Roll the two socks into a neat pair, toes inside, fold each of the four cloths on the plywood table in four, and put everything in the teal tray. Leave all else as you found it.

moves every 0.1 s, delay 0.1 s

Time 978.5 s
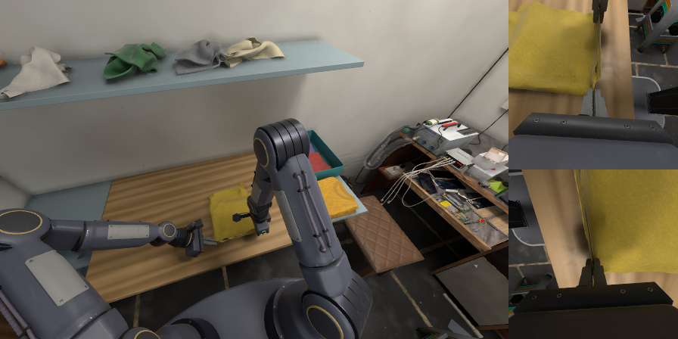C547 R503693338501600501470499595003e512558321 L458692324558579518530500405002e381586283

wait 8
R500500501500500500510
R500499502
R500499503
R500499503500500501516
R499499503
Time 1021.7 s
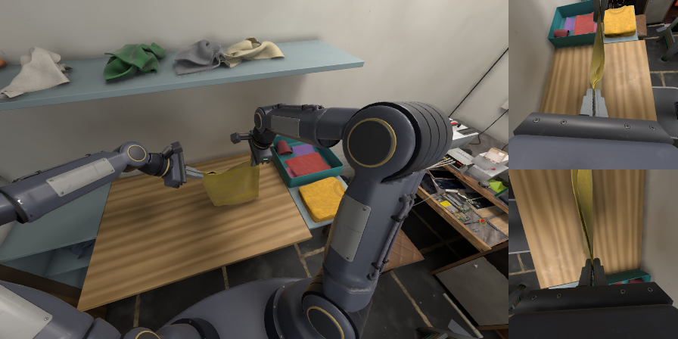C547 R497620372480596520471475592004e545535296 L451621358556574538529526408002e391555265

R507474499498500500500 L508473499498501500500
R508473498497499500500 L507473498497500499500
R508473497496500500500 L508473496497500499500
R509473494496500499500 L510473494496500498500
R510472492495500499500 L511472493496500498500
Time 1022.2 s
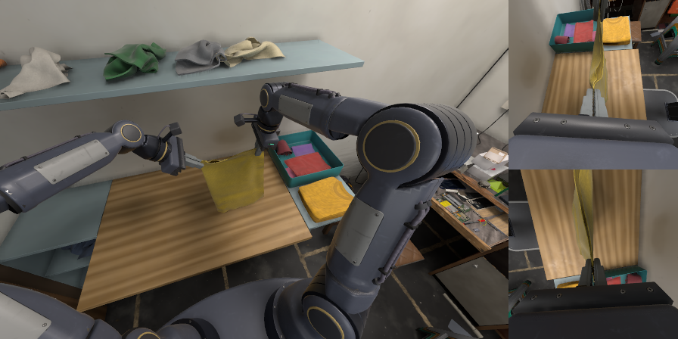C547 R501606372480597515471479593004e548534293 L455607357557575534529521407002e395551264

R512472491495500500500 L512473491496500499500
R512474491496500500500 L512474491496500499500
R508484493 L508484493497500499500
L503494497
R500499499499500500500 L500499499
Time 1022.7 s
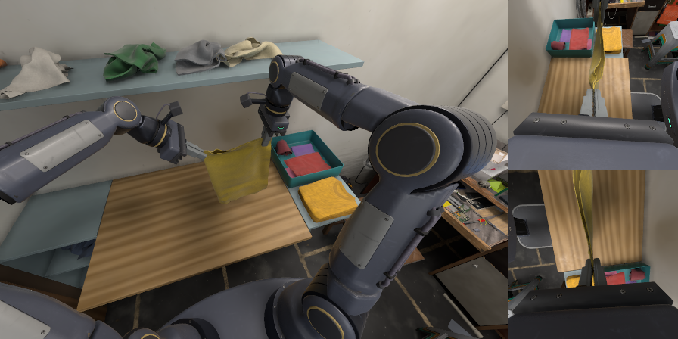C547 R506595368480598509470485594004e550534292 L460595354558576530530514406002e398549263

hold
hold
hold
hold
hold
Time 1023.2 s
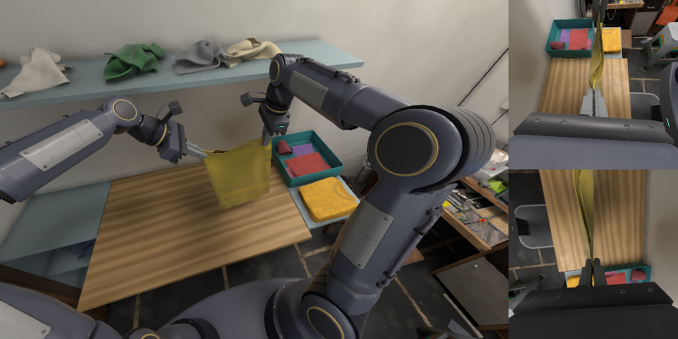C547 R506595368480598508470486594004e550534292 L460595354558576529530514405002e398549263

R500499498
L501499498
hold
hold
hold
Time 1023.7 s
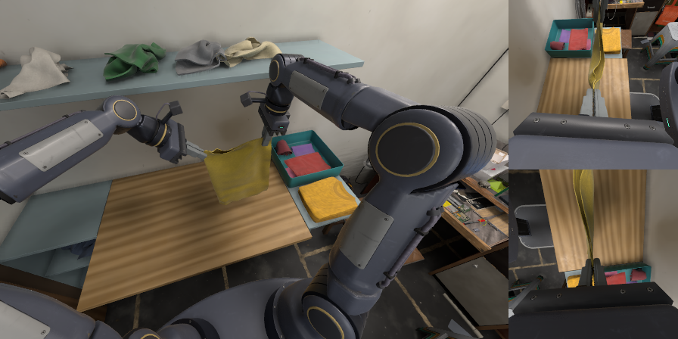C547 R506595368480598508470486594004e550534292 L460595354558576529530514405002e398548263

hold
hold
hold
hold
hold
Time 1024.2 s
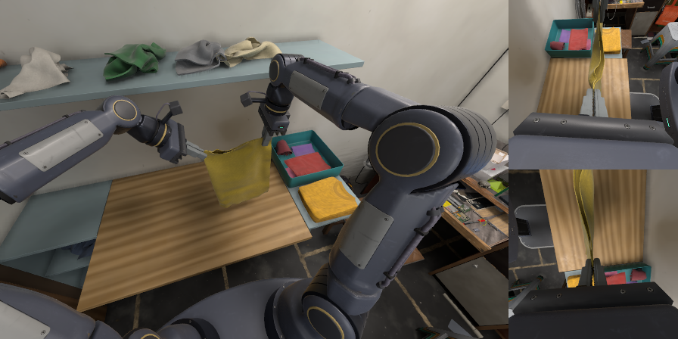C547 R506595368480598508470486594004e550534292 L460595354558576529530514405002e398548263

hold
hold
hold
hold
hold
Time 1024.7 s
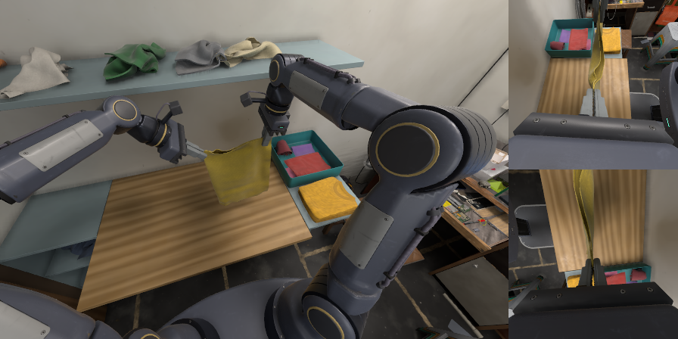C547 R506595368480598508470486594004e550534292 L460595354558576529530514405002e398548263

hold
hold
hold
hold
hold
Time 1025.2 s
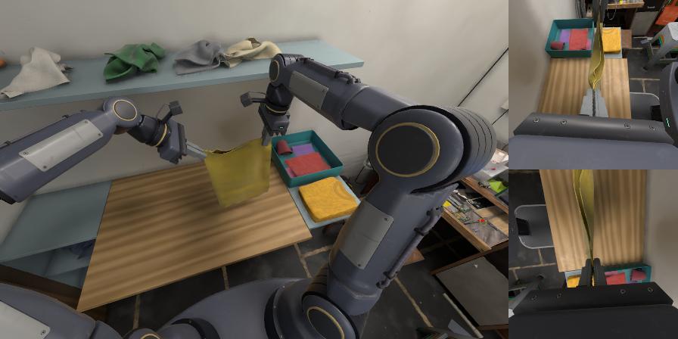C547 R506595368480598508470486594004e550534292 L460595354558576529530514405002e398548263

hold
hold
hold
hold
hold
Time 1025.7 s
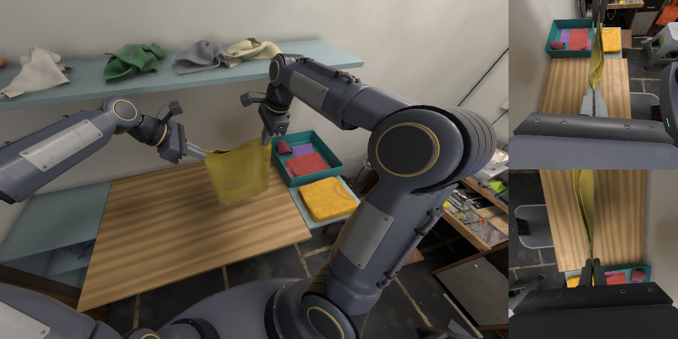C547 R506595368480598508470486594004e550534292 L460595354558576529530514405002e398548263

hold
hold
hold
hold
hold
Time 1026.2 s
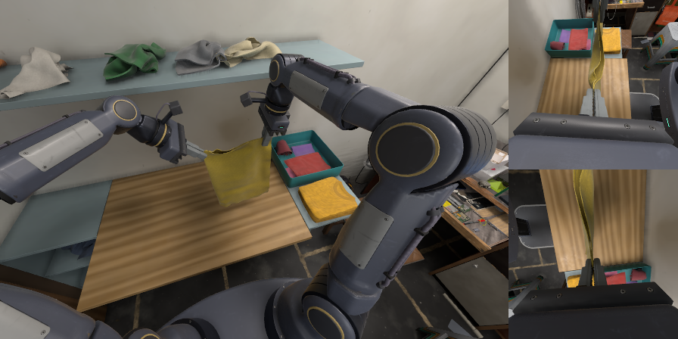C547 R506595368480598508470486594004e550534292 L460595354558576529530514405002e398548263

hold
B500498500
B500492500
B500483500
B500473500
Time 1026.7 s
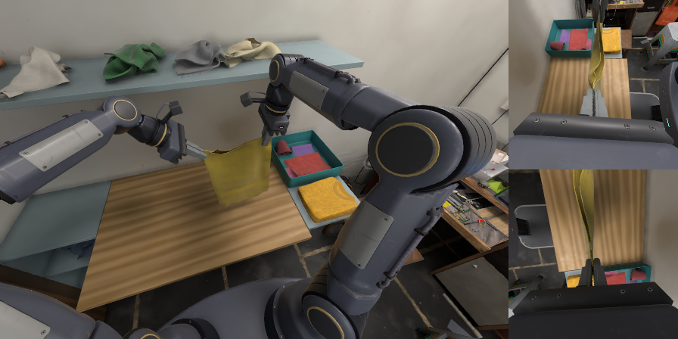C547 R506595368481598508470486594004e552534292 L460595354559575529530514405002e400549263

R503500500 B501463500
B501456499
B501449499
B501442500
L501499499 B501436500
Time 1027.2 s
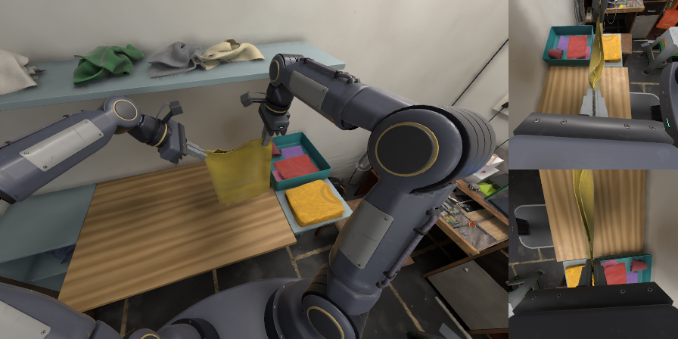C547 R506595368480598508470486595004e550534292 L460595354559576529530514405002e399549263

B501432499
B501431499
B501428500
B501430500
B501432499
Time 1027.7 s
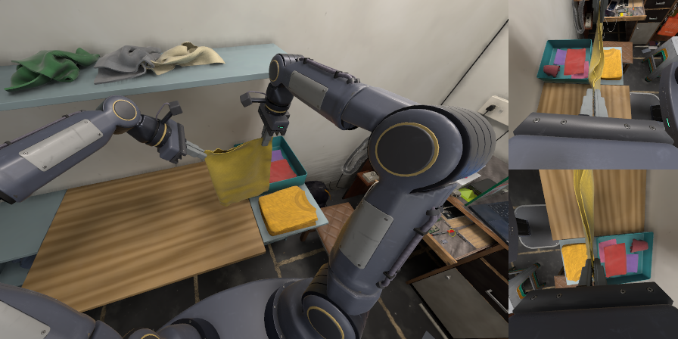C547 R506595368480598508470486594004e553534293 L460595354558576529530514405002e402549264

B501435499
B501438500
B501444500
B501452499
B501459499
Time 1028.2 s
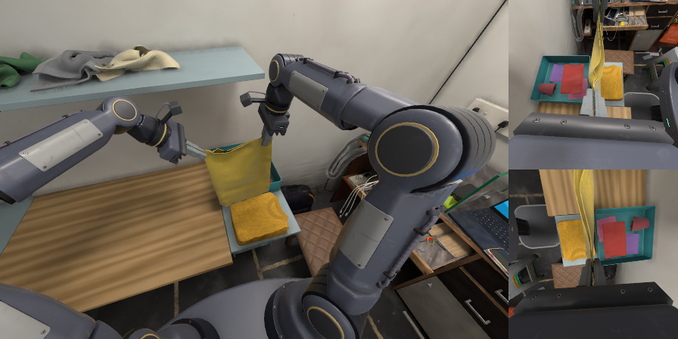C547 R506595368480598508470486594004e552534292 L460595354558576529529514405002e400548263

B501468500
B500476500
B500487500
hold
hold
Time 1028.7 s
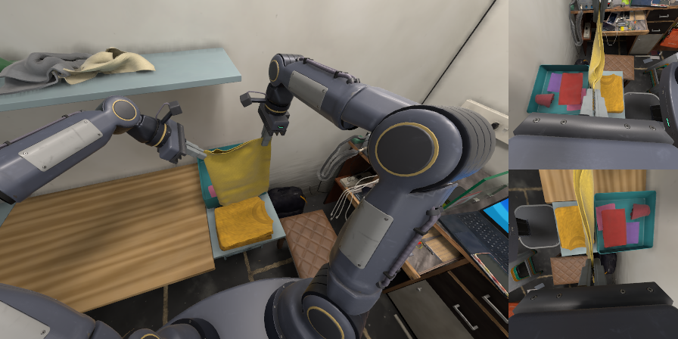C547 R505595368480598508470486594004e549534291 L460595354558576529530514405002e397549262

hold
hold
hold
hold
hold
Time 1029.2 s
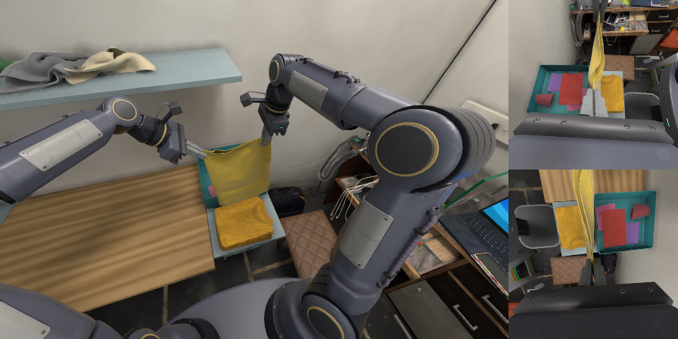C547 R506595368480598508470486594004e550534292 L460595354558576529530514405002e398549263

hold
hold
R497499510504500501500 L497498509504500501500
R495499522509500501500 L493496520509500502500
R493500527511500501500 L492497525511500502500
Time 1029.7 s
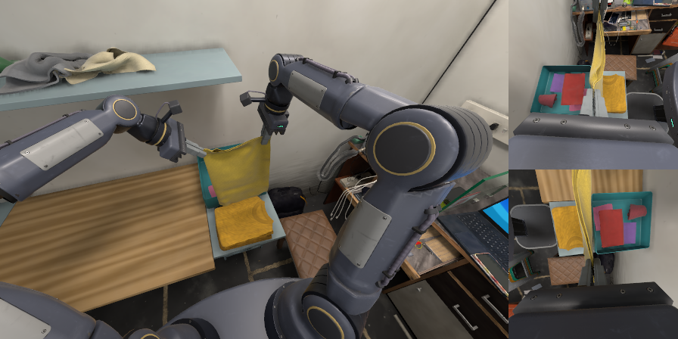C547 R505595371479597512470482594004e549534292 L459595357558575532529518406002e398549264

R493500527511500502500 L492497525511500502500
R493499527513500503500 L492498526512500503500
R492500528514500504500 L492500527514500504500
R492501525515500505500 L492501525516500504500
R494501522514500505500 L493502521514500503500
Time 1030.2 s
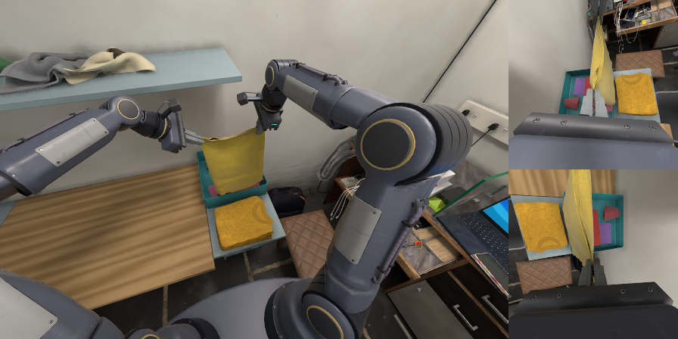C547 R500596386475591533472460587004e547535295 L454594371554569548527540412002e397552268

R496504515 L495505514508499502500
R497510509501500500500 L497509509501498502500
R498516506498500499500 L498515506497498502500
R499519504497500499500 L498519504495498502500
R499525503495500499500 L498525503494498503500
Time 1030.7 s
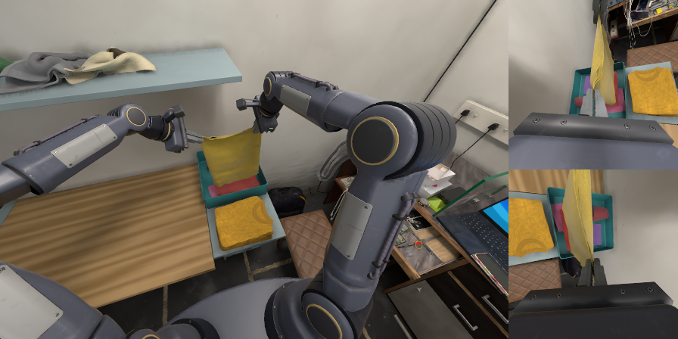C547 R498602393473588539473454584004e545536299 L452601378550569553527546415002e397555272

R499527503494500498500 L498527503493497504500
R500518502 L499519502495498503500
R501506499
L500499497
hold
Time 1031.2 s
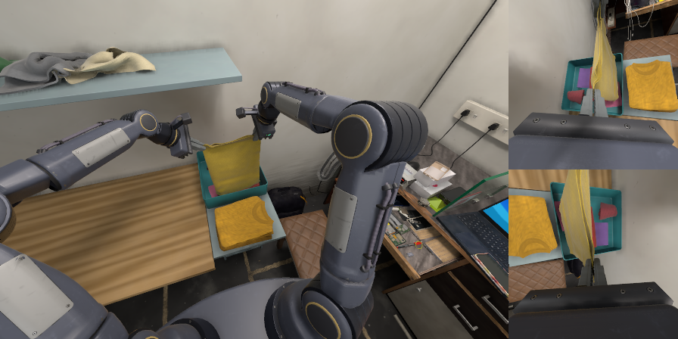C547 R498610394474590534472459587004e543538303 L451609379546574549528541413002e399556276

hold
R500499500
hold
L500499499
hold
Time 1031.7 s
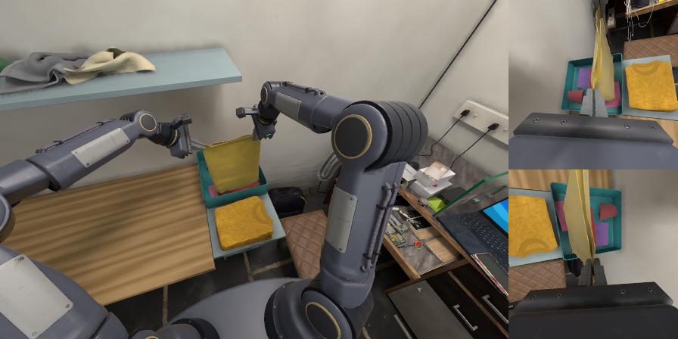C547 R498610394474590534472459587004e542538303 L451609379546574549528541413002e399556276

hold
hold
hold
hold
hold
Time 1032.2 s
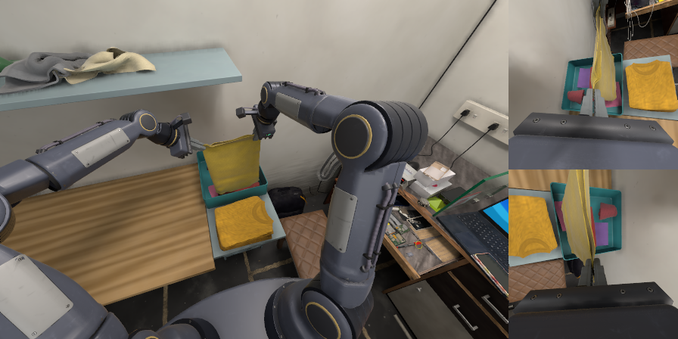C547 R498610394474590534472459587004e542538303 L451609379546574549528541413002e399556276

hold
hold
hold
hold
hold
hold
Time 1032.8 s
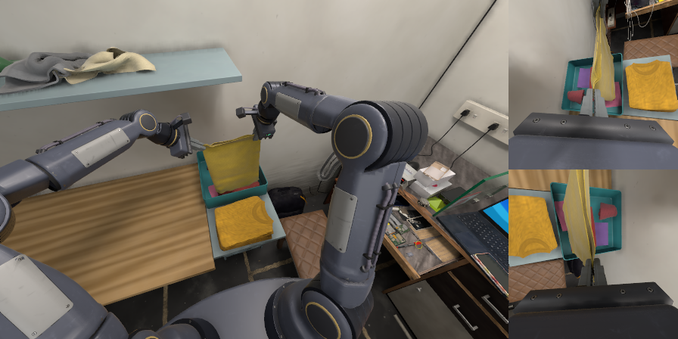C547 R498610394474590534472459587004e542538303 L451609379546574549528541413002e399556276

hold
hold
hold
R501510498499500500500 L500509498499500501500
R501519497498500499500 L500519497498499501500
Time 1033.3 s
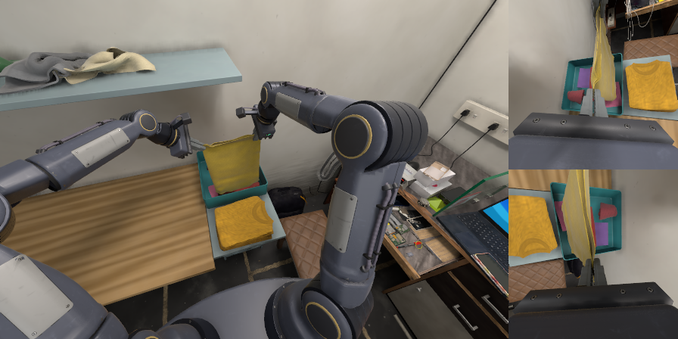C547 R498611394474590534472459587004e542539304 L451610379545574549528541413002e399556277

R500521501500500500500 L500521501499499502500
R499516506503500501500 L498516505502499502500
R497514510503500501500 L497513509503500502500
R496512512503500501500 L495513512503499502500
R496512514503500501500 L495513514503499502500
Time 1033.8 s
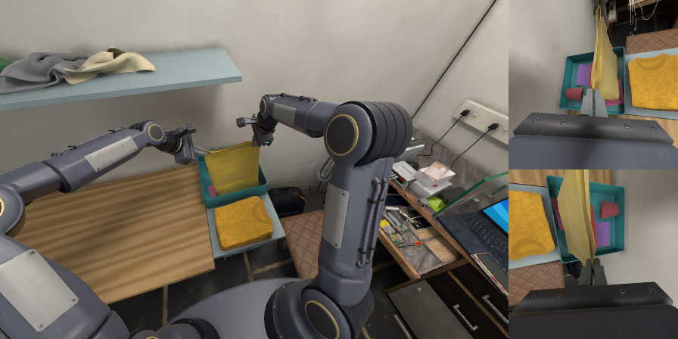C547 R497620397474590535472458586004e541540307 L450619382543575551527543414002e399558279

R496513514503500501500 L496513514503500502500
R496513514503500501500 L495513514502500502500
R496514514503501500500 L494514514502499501500
R496513515503501500500 L495514514502499501500
R495513515503500501500 L495514514503499502500
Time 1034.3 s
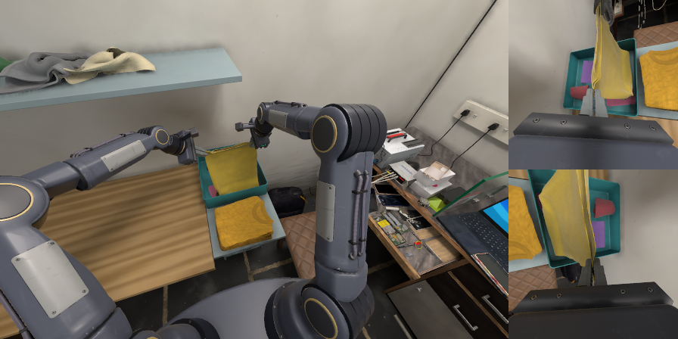C547 R494627405473588540473453584004e537545313 L448626390541574554527547416002e399564285

R496514515 L496514514
R496514514502500501500 L496513514502500501500
R495514514 L495514515502500501500
R496513514502500500500 L494514514502499502500
R496513513502500500500 L495513513
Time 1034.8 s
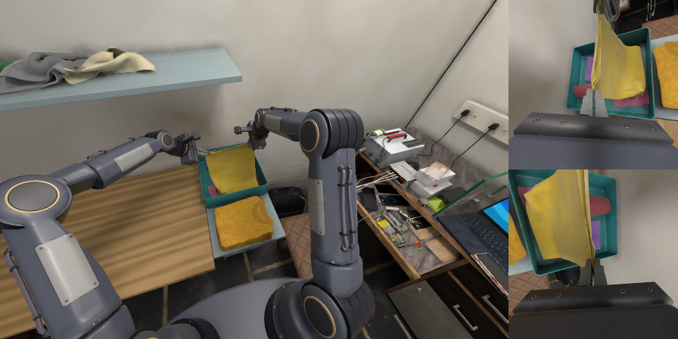C547 R492635413472586543474450583004e534551321 L445634398539573557526550418002e400570291

R496514513 L496513512
R497513512 L496514511
R497513510 L497514510500499501500
R497513508500500500500 L497513509
R498514508 L497512508
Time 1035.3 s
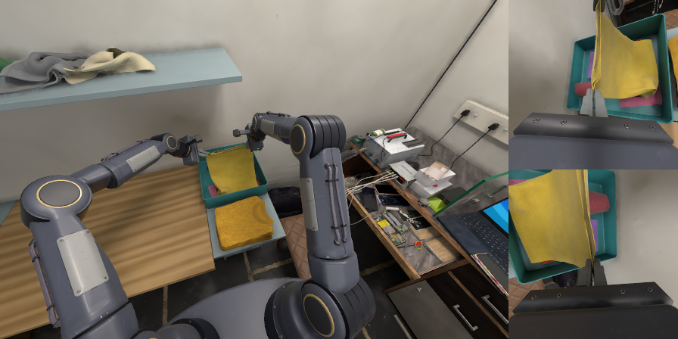C547 R490643420471585544474449582004e531558327 L443642405537573557526551418002e401577297

R498514507499500500500 L497514507499500501500
R498512506 L497512506
R500507504 L499508503
L500502500
hold
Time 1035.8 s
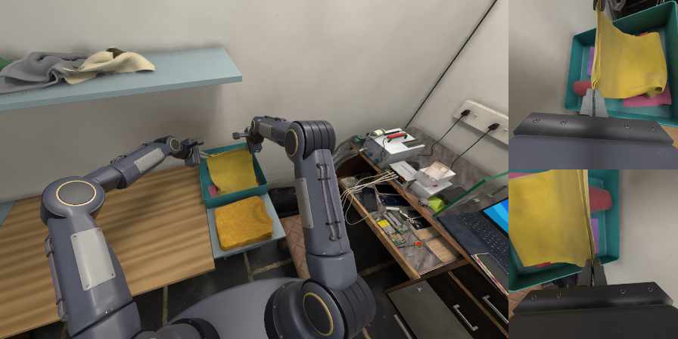C547 R489649423471586543474450583004e530564331 L442648408536574556526550417002e402583301

hold
R500499499
hold
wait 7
R502491496 L501491495
R503484492501500500500 L502484492
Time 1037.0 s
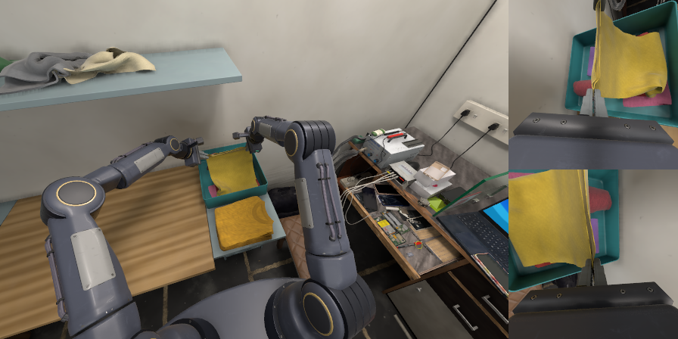C547 R489649423471586543474450583004e530564331 L442648408536574557526550418002e402583301

R504479489 L503479489501500500500
R504480488501500500500 L503480488501500499500
R503478488 L503479488
R504478487 L504479487501501500500
R505477485 L505477485501501499500
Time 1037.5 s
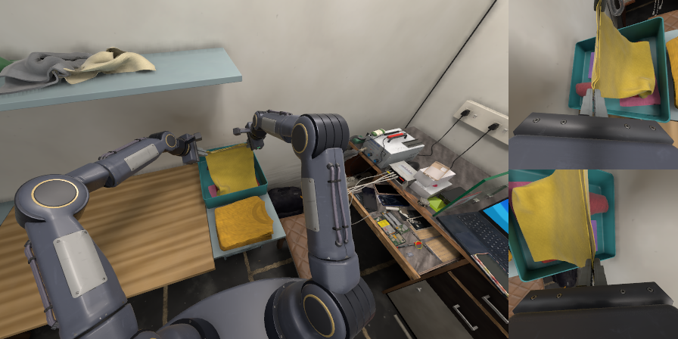C547 R490639418471585544474449582004e532557326 L443638403537573557526551418002e401575296

R506477483 L505476483500501498500
R506476482499500499500 L505476482499501498500
R506475481498500499500 L506476481
R506476480498500500500 L506476480498501499500
R506476479498500500500 L506476479498501498500
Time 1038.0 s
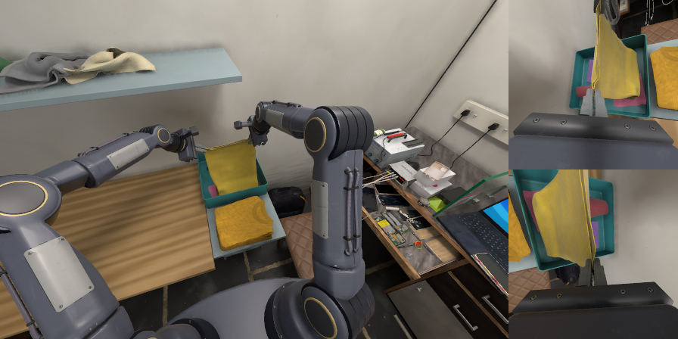C547 R493626409472586543473450583004e535548317 L446626394539572557526550418002e400566288

R506477480497500499500 L506477480498501498500
R506478480497500498500 L506478480497501498500
R506479481496500499500 L506479481497501497500
R506480481496500499500 L507480481497501497500
R506481481496500499500 L506480481497500498500
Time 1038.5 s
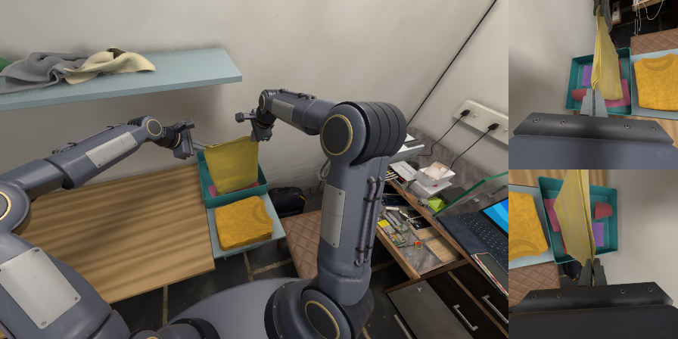C547 R497614399473589537473456586004e540540306 L450613383544573552527544415002e399558279

R506482481497500499500 L506481481497500498500
R504488488498500499500 L504488487498501499500
R501495495
hold
hold
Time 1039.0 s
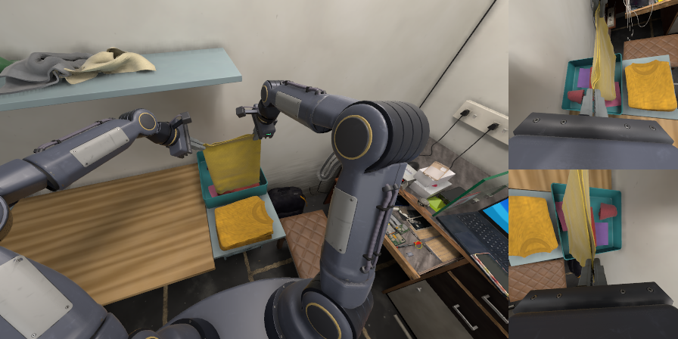C547 R498609394474590534472459587004e542538303 L451608378546574549527541413002e399555275

hold
hold
hold
hold
hold
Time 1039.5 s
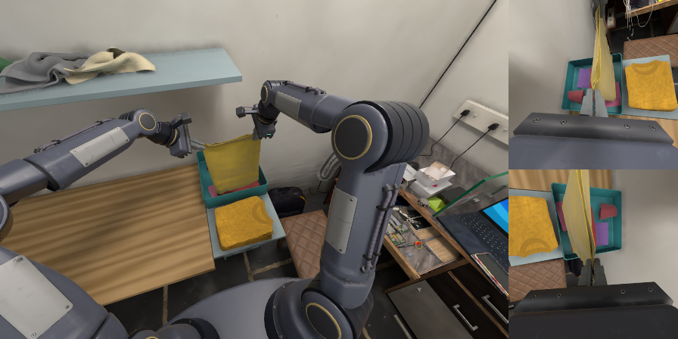C547 R498609394474590534472459587004e542538303 L451608378546574549527541413002e399555275

hold
hold
hold
hold
hold
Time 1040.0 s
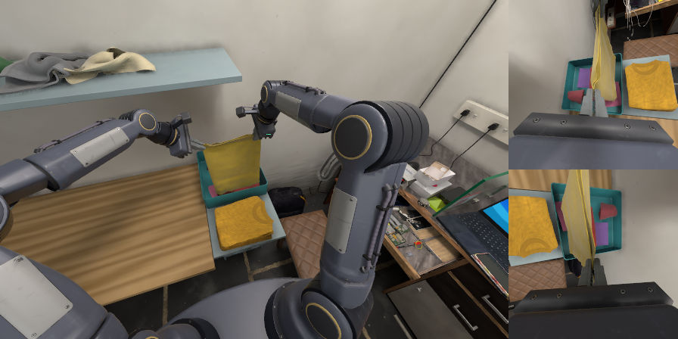C547 R498609394474590534472459587004e542538303 L451608378546574549527541413002e399555275

hold
hold
hold
hold
hold
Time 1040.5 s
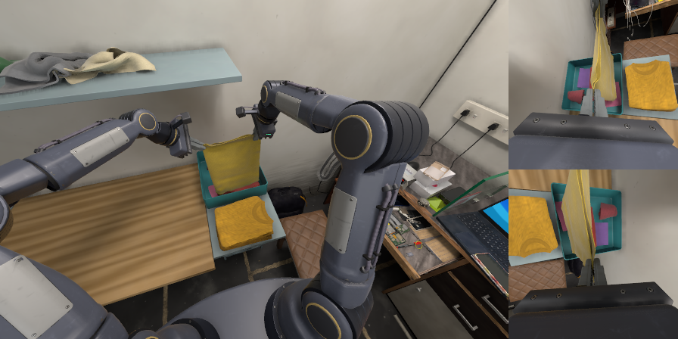C547 R498609394474590534472459587004e542538303 L451608378546574549527541413002e399555275

hold
hold
hold
hold
hold
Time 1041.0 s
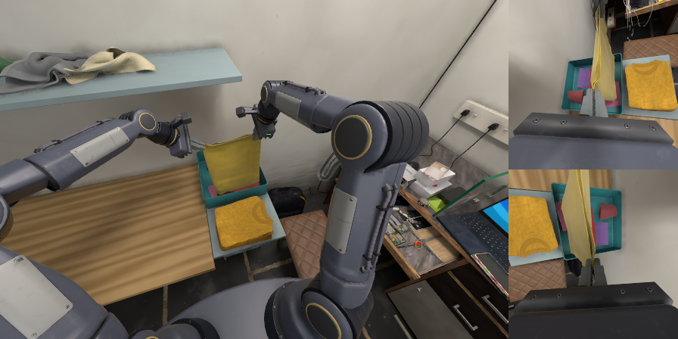C547 R498609394474590534472459587004e542538303 L451608378546574549527541413002e399555275

hold
R500501499 L500501499
R500508500 L500507500499499500500
R500514502 L499514502500499501500
R499513506502500501500 L498514505502500502500
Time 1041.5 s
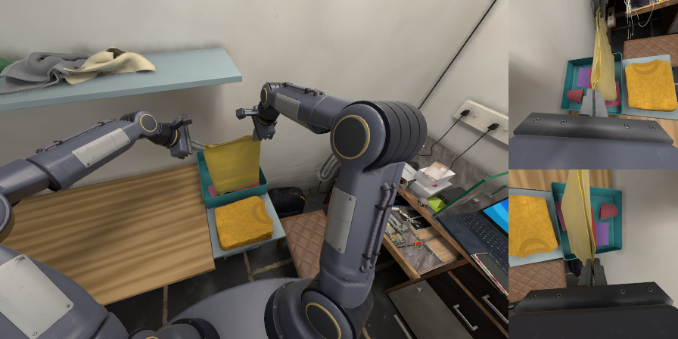C547 R498613394475591534472459587004e541539304 L451611379545575549528541413002e399556277

R497507509505500502500 L497508508505500502500
R496504512506500502500 L496504512506500502500
R495503514506500502500 L495503515506499502500
R495504516507500502500 L495503516506499502500
R496504515506500502500 L495504515506500502500
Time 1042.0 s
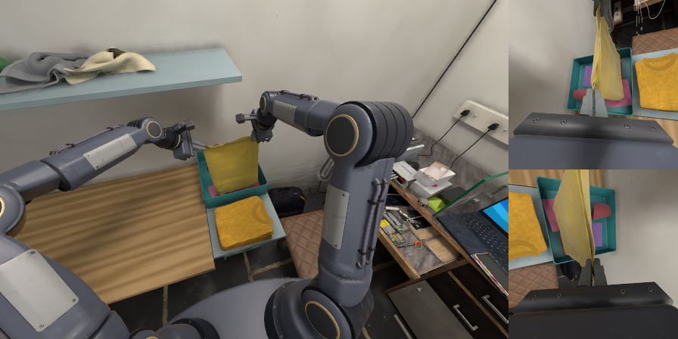C547 R496616401472586542473451583004e541540306 L449615385542572556527549417002e399558279

R496504513504500501500 L496505513505500502500
R496506512503500501500 L496506512
R497507511 L497507510502500501500
R497508510502500500500 L497508509502499501500
R497508510502500500500 L496509510
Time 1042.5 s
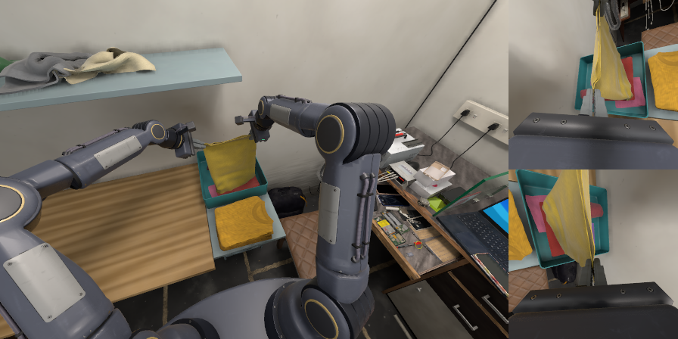C547 R494619408470583547474446580004e539543311 L447618392540569560525555420002e399562283

R497509510502500501500 L496509510501499501500
R497509511 L496509511
R497511511 L497511511
R497511512 L496511511500500501500
R497513511 L496512511
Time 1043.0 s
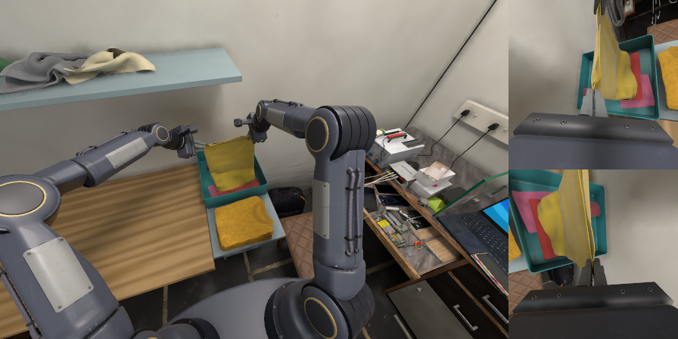C547 R492625414469582548475444579004e536547316 L445624398539569561525556421002e400566288

R496513512 L496513512500499501500
R496513511 L496514511
R498508507 L498508507
L499502501
hold
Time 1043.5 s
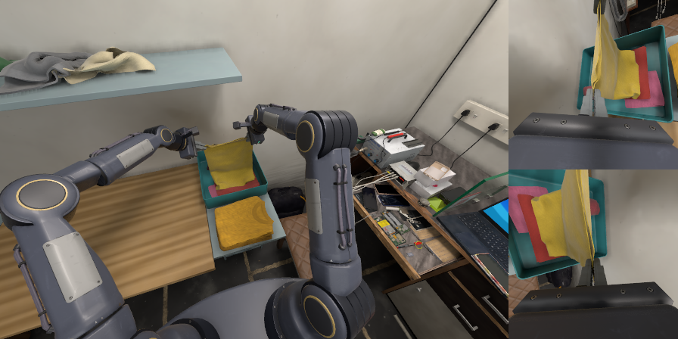C547 R490631419469582548475444579004e533553322 L443630404538569561525556421002e401572293

hold
hold
hold
hold
hold
